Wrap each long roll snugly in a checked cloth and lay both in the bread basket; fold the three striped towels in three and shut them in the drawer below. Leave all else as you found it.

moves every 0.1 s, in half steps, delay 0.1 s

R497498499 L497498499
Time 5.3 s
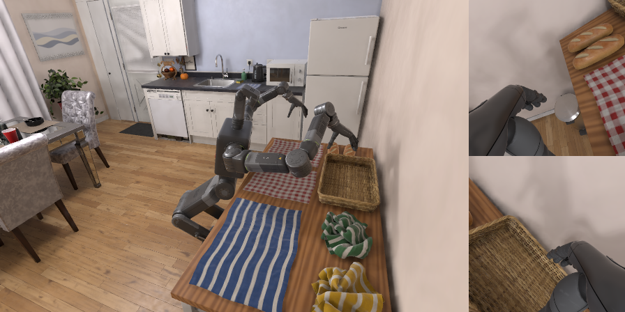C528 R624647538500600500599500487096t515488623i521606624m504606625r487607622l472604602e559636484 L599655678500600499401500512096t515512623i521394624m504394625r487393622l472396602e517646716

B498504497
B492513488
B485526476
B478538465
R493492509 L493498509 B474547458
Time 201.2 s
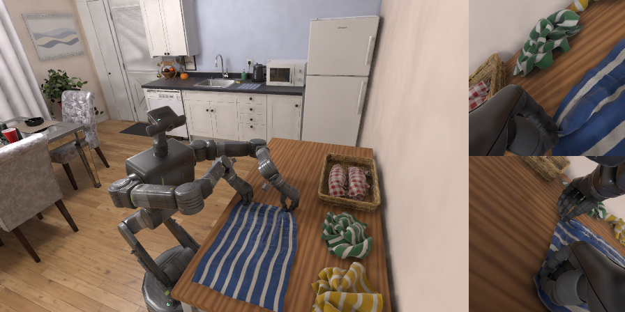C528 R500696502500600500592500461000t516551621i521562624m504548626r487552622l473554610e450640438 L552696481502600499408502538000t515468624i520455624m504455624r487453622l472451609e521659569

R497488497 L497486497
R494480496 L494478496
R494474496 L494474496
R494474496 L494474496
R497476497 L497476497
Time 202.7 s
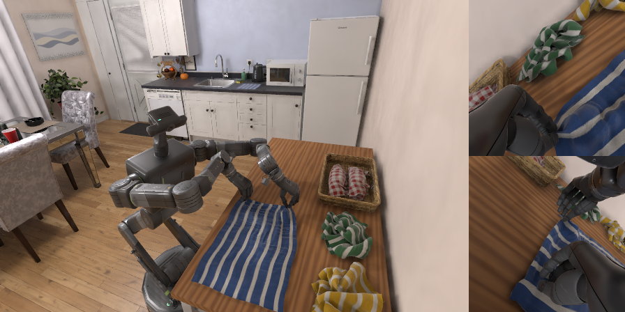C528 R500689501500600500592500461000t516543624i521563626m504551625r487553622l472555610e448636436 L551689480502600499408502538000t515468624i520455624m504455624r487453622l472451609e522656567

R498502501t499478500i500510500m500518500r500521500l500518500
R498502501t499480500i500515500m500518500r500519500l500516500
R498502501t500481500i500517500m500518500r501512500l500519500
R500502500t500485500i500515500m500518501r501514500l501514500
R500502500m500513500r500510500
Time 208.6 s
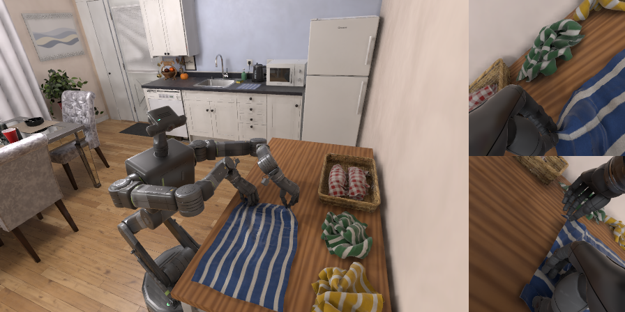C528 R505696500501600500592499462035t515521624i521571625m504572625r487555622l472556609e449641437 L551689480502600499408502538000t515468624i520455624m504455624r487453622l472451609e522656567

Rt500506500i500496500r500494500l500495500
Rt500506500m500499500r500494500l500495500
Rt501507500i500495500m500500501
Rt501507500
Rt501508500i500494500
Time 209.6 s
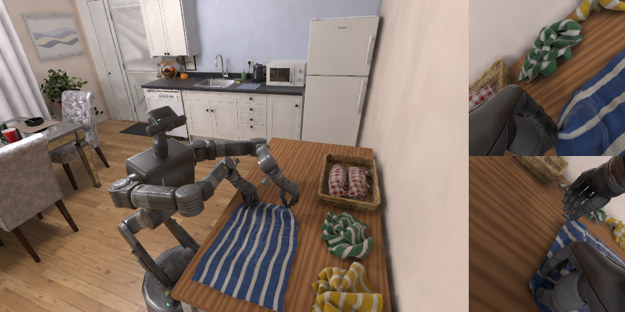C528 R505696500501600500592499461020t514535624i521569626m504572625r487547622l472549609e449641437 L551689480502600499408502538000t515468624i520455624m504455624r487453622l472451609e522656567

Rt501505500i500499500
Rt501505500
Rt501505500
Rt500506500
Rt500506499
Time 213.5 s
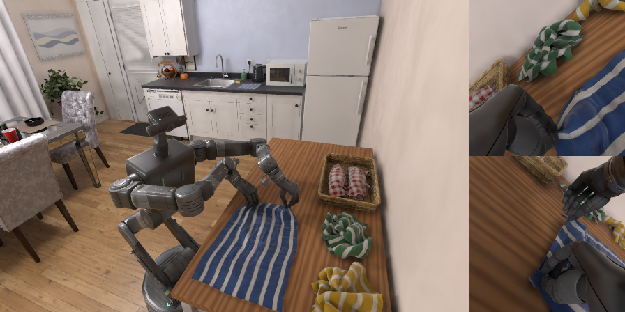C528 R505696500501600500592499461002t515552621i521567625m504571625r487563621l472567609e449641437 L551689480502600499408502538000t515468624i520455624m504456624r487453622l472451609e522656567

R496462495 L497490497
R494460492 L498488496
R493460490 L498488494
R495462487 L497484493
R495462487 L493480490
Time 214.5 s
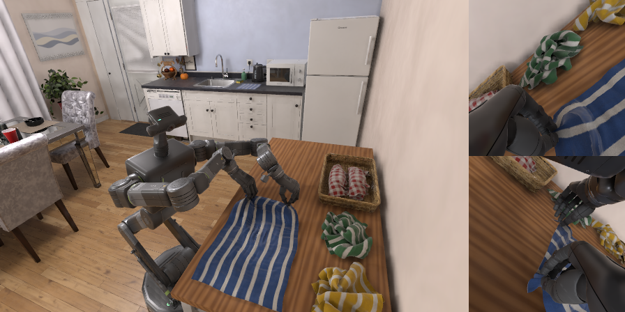C528 R503679494500600500592500461001t515552621i521566625m504570625r487564622l472567609e444629431 L549680474502600499408502538000t515468624i520455624m504455624r487453622l472451609e523652560

R492482486 L491476484
R492490492
L497492497
hold
hold
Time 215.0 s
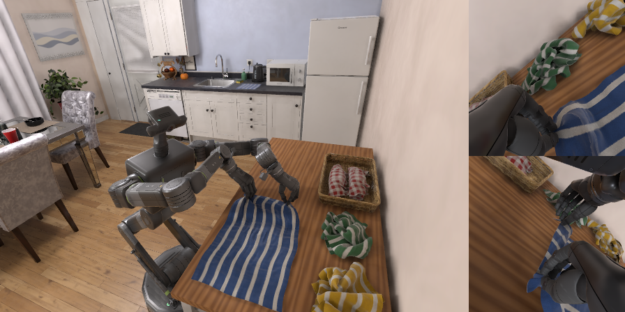C528 R502677491500600500592500461001t515552621i521566625m504570625r487564622l472567609e443628429 L548677472502600499408502538000t515468624i520455624m504455624r487453622l472451609e523651558

hold
R497498499
R497496497 L497496497
R493488488 L493488488
R488478477e481478482 L490478476e500482474
R482468462e472472471 L484468461
R476466454e466476460 L478464453
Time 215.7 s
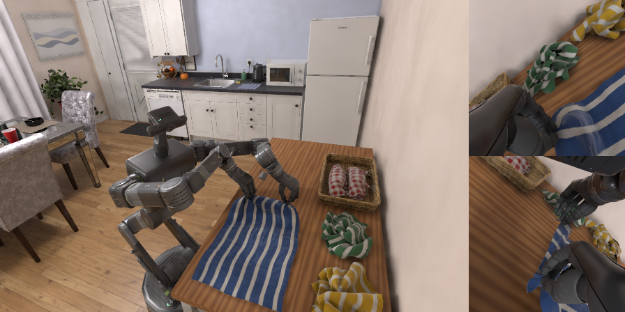C528 R500673487501600500592499461001t515552621i521566625m504570625r487564622l472567609e440625426 L547673468502600499408502538000t515468624i520455624m504455624r487453622l472451609e523648554

R473470446 L475468446
R475474446 L476474445
R474480444 L476482443
R473484442 L475484441
R472488440 L474486439
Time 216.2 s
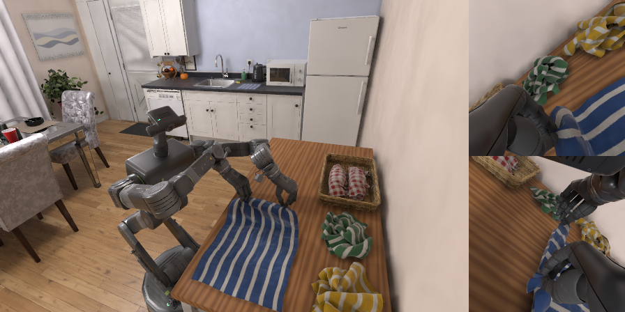C528 R495668473501600500592499461001t515552621i521566625m504570625r487564622l472567609e431623414 L541668454502600499408502538000t515468624i520455624m504455624r487453622l472451609e521644539

R471490438 L474490439
R472496440 L472496440
R472502440 L472502440
R473510442e451512458 L474508439e478494444
R475516441 L475514441
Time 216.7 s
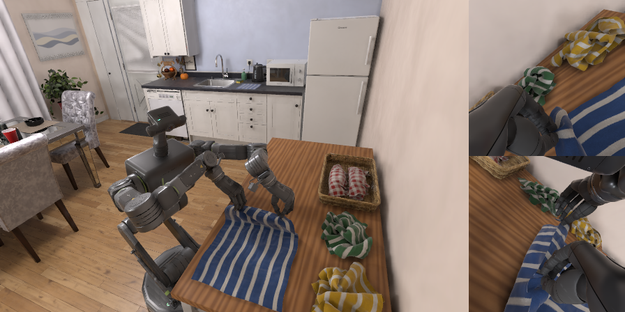C528 R489668458501600500592499461001t515552621i521566625m504570625r487564622l472567609e419626403 L535668439501600500408502538000t515468624i520455624m504455624r487453622l472451609e516643525

R474520444 L476518443
R475522446 L476522445
R477526447 L478526448
R479530450 L479530450
R478536453 L480536452
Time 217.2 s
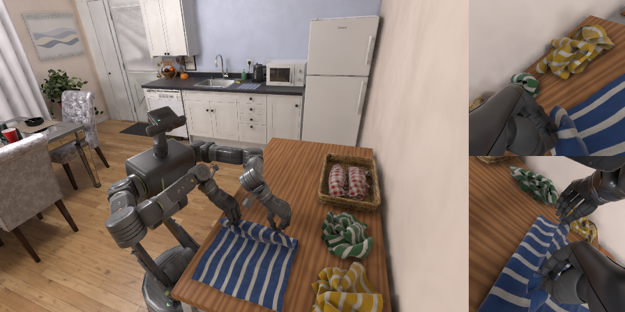C528 R483674444500600500592500461001t515552621i521566625m504570625r487564622l472567609e407632394 L530674425502600500408502538000t515468624i520455624m504455624r487453622l472451609e510645512

R479540455 L480542454
R482544458e458526479 L482544458
R484546463 L484544463
R487546469 L487544469
R487544475 L490542476e481514476
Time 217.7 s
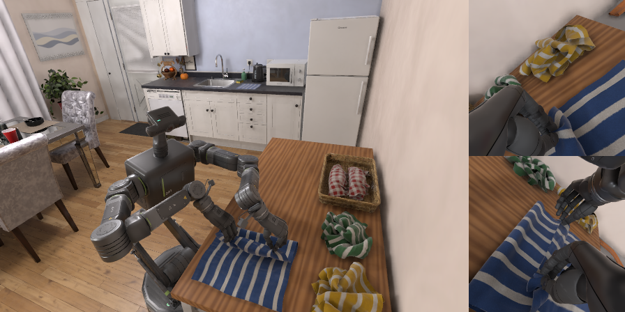C528 R479686433500600500592500461001t515552621i521566625m504570625r487564622l472567609e397639389 L525686414502600500408502538000t515468624i520455624m504455624r487453622l472451609e504650503

R490536482 L492536482e486508482
R493526490 L495526489e489504485
R496514495 L498514496e493502490
hold
hold
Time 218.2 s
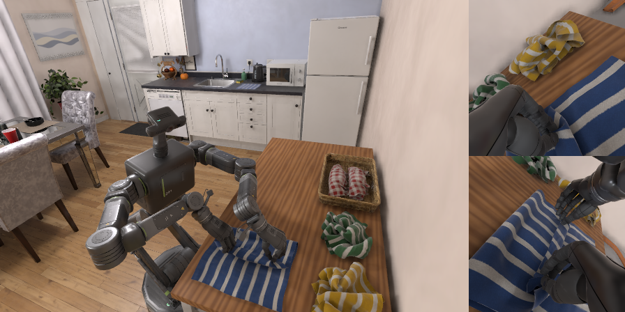C528 R477692430501600500592499461001t515552621i521566625m504570625r487564622l472567609e394643388 L524692411502600500408502538000t515468624i520455624m504455624r487453622l472451609e502651501

hold
R501486506 L502486506
R502474510 L504474509
R503462518 L505462517
R504460524 L508460523
R508466529 L512464528
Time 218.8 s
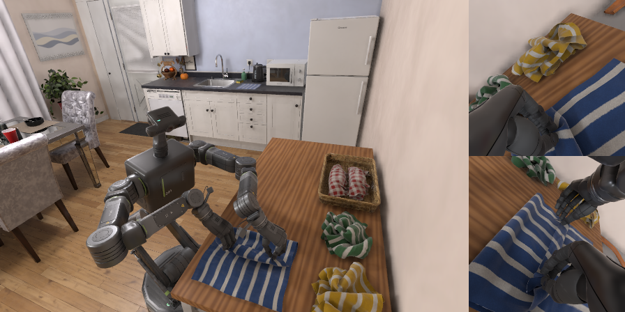C528 R478687432501600500592499461001t515553621i521566625m504570625r487564622l472567609e397640389 L525687412502600499408502538000t515468624i520455624m504455624r487453622l472451609e504648503

R512476532 L513472531
R514484538 L516480539
R514488544 L517486545
R515492546e541484519 L518492547
R516500543 L517502545
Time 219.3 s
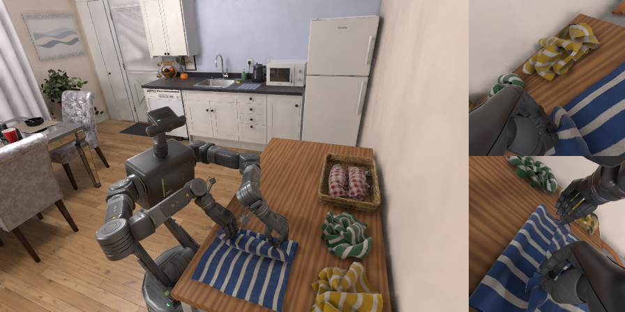C528 R481682440501600500592500461000t515553621i522567625m504570625r487564622l472567609e405637392 L529682421502600499408502538000t515468624i520455624m504456624r487453622l472451609e510647511

R514516538 L515514539
R511530530 L513528531
R506534519 L508534518e510514518
R501532508 L501532508
R497528503 L499526503
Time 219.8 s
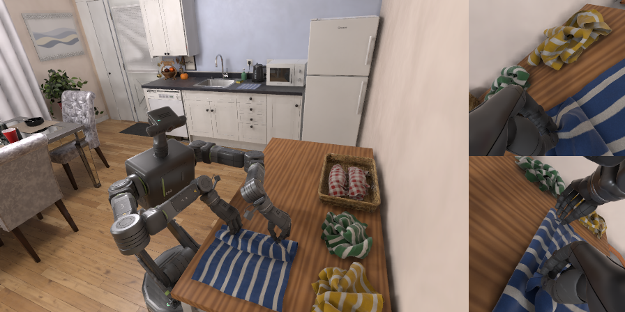C528 R485687447500600500592500461000t515553621i522566625m504570625r487564622l472567609e412639395 L532688428502600499408502538000t515468624i520455624m504456624r487453622l472451609e513650517

R496524502 L499522503
R496514502 L501512502
R499506503
hold
hold
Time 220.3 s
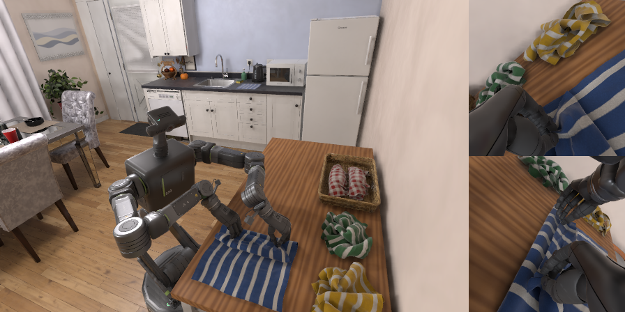C528 R484692448500600500592500461000t515553621i522567625m504570625r487564622l472567609e412641395 L532692428502600499408502538000t515468624i520455624m504456624r487453622l472451609e513652517

hold
R496480502 L497480503
R497462503 L497462503
R497442508 L499440507
R498436512 L498432512
R503432516e507462512 L503430516
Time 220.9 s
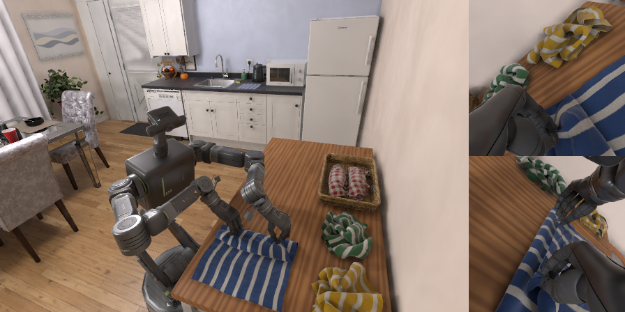C528 R484684448501600500592499461000t515553621i522567625m504570624r487564622l472567609e412636396 L531684429502600499408502538000t515468624i520455624m504456624r487453622l472451609e514648518

R505434522e511460515 L505432522
R512434532e521458524 L512434532
R515438541 L516436543
R520446552 L520444552
R521458559 L522454558
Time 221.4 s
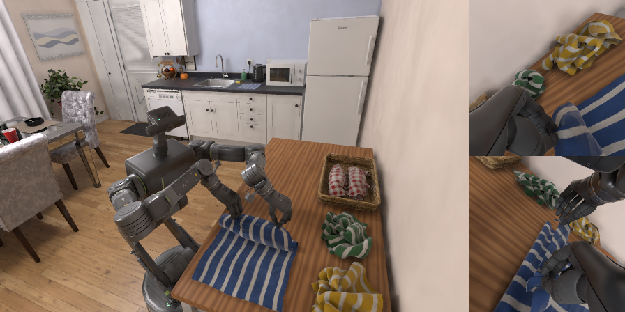C528 R487669455500600500592500461000t515553621i522566625m504570624r487564622l472567609e418626402 L534669436502600499408502538000t515468624i520455624m504456624r487453622l472451609e516641524

R523474560 L524472561e519488549
R523486560 L524484561e519494555
R525494563 L525494563e518498558
R525494568 L526496567
R525496568e542486554 L527496569
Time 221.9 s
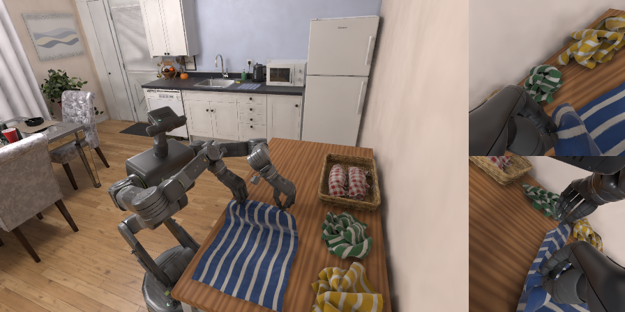C528 R493664470500600500592500461000t515553621i522566625m504570624r487564622l472567609e430622414 L540664451502600499408502538000t515468624i520455624m504456624r487453622l472451609e520640538

R523500564 L525498563
R521510559 L522510558
R518522553 L520522552
R515536546e528508536 L516536548
R514542538e519494535 L515540539
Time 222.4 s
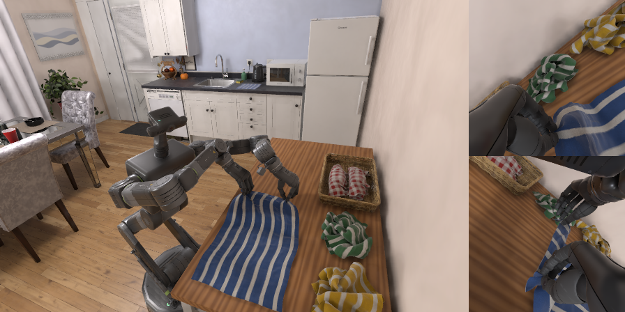C528 R499667485500600500592500461000t515553621i522566625m504570624r487564622l472567609e439622426 L547667466502600499408502538000t515468624i520455624m504456624r487453622l472451609e523644552

R510540528e514494529 L511538530
R506532519e512504517 L507532521
R500520511e508508509 L502518510
L499506503
hold
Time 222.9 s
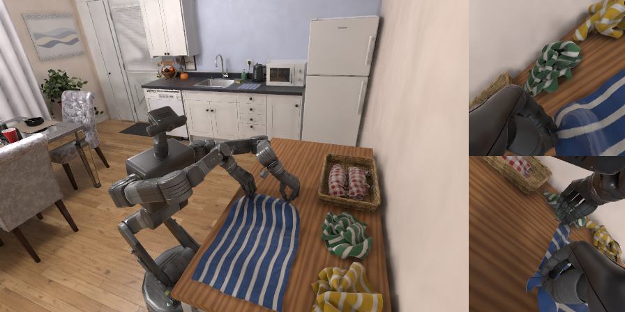C528 R502675491500600500592500461000t515553621i522566625m504570624r487564622l472567609e441621430 L549675472502600499408502538000t515468624i520455624m504456624r487453622l472451609e523648558

hold
hold
hold
hold
R493496488 L495496487
R487492475 L486492473
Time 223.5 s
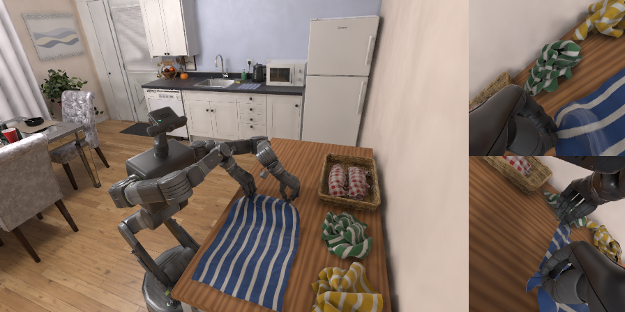C528 R502675491500600500592500461000t515553621i522566625m504570624r487564622l472567609e441621430 L549675472502600499408502538000t515468624i520455624m504456624r487453622l472451609e523648557

R481492460 L480490458
R477492451 L479492450
R477494447 L478494448e495488448
R475496447 L478494448
R474500450 L476496449
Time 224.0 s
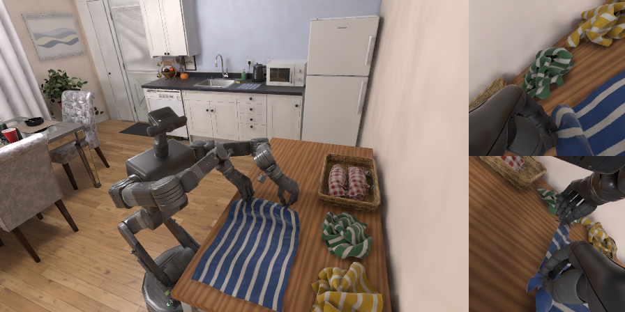C528 R498674480501600500592499461000t515553621i522566625m504569624r487564622l472567609e434621420 L545674461502600500408502538000t515468624i520455624m504456624r487453622l472451609e522646546

R474502450 L475502447
R476504449 L477504447
R476506449 L477506447
R476508449e461506460 L476508449
R476510449 L477510451
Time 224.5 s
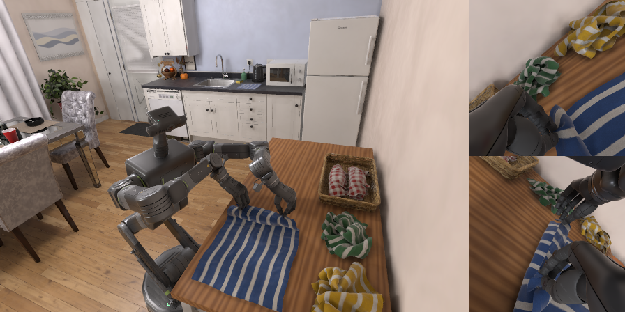C528 R492675467501600500592499461000t515553621i522566625m504570624r487564622l472567609e425624409 L539675448501600500408502538000t515468624i520455624m504456624r487453622l472451609e520646534

R477514451 L480514452
R476520454 L480520452e484502452
R479526455 L480526454
R479530457 L482528458
R482534462 L484532461
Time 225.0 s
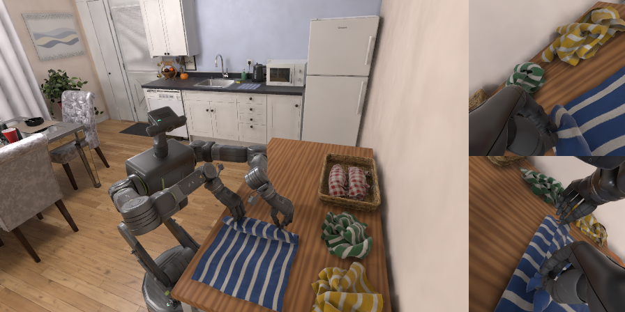C528 R487680455501600500592499461000t515553621i522567625m504570624r487564622l472567609e416628400 L535680436502600500408502538000t515468624i520455624m504456624r487453622l472451609e516648523

R483536466 L485536465
R486538473 L487538471
R487538479 L491536478
R489532485e486516488 L494532485
R493524490 L495522489
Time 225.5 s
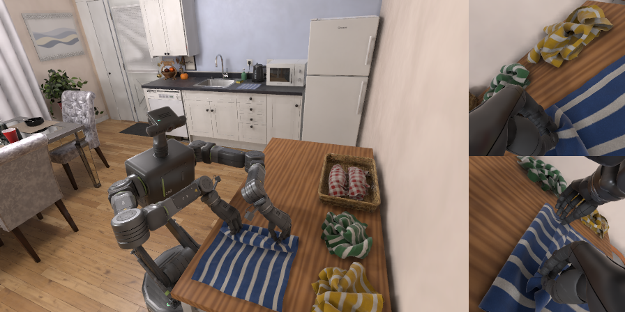C528 R484690448501600500592500462000t515553621i522567625m504569624r487564622l472567609e411634395 L532690428502600500408502538000t515468624i520455624m504456624r487453622l472451609e513652517

R498512494500500500500 L496512495
R498504501
Rt499491505i500498501m500497501r500495500l500494500
R499498503 L499498503
Rt500493504i500497501m500497501r500494500l500494500
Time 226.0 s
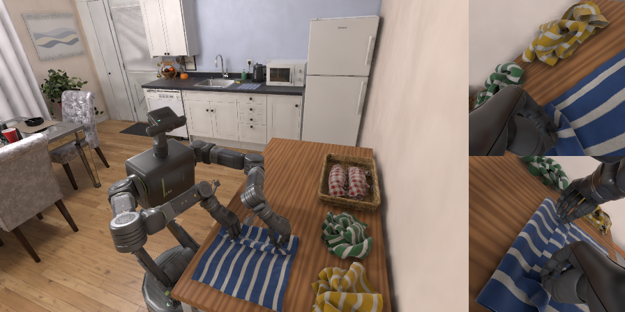C528 R483692447500600500592500462000t515551622i521563625m504567625r487562622l472564609e410635395 L531692427502600499408502538000t515468624i520455624m504455624r487453622l472451609e513653516

Rt500499501i500495500m500496500r500494500l500494500
Ri500494500m500495500r500494500l500494500
R502498504i500494500m500495500r500494500l500494500 L499498503
Ri500494499m500495500r500494500l501494500 L500498504
Ri500493499m500495500r500494500l501494500
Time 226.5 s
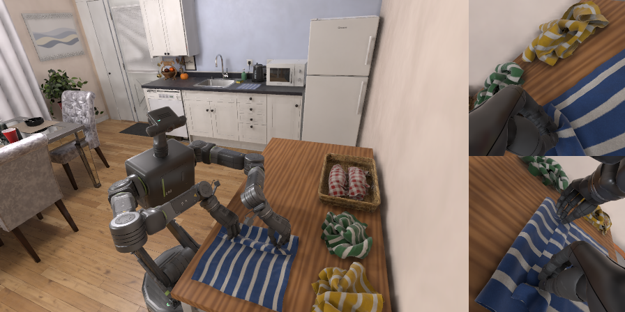C528 R484692447500600500592500462000t514546625i521557626m504560625r487553622l472554610e411635395 L531692427502600499408502538000t515468624i520455624m504455624r487453622l472451609e513654516

Ri499493499m500495500r501495500
Ri499493499m500495500
Ri499492498m500495500
Rt501503499i500493498m500495500
Rm500495500
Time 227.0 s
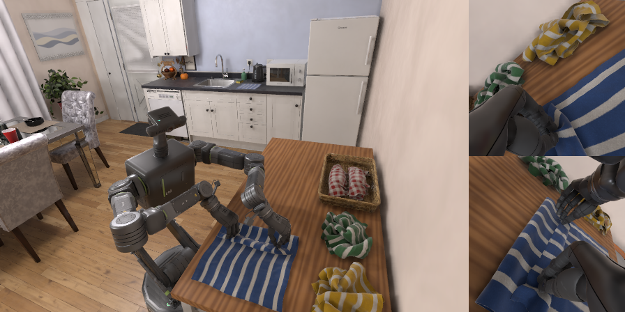C528 R484692447500600500592500462000t514543626i521552626m504553626r488547622l473549610e411635395 L531692427502600499408502538000t515468624i520455624m504455624r487453622l472451609e513654516

Rm500494500
Rt502510497i499495498m500498499
Rt502517495i498492497m500497498
Rt503523492i498488495m501496497
Rt503522492
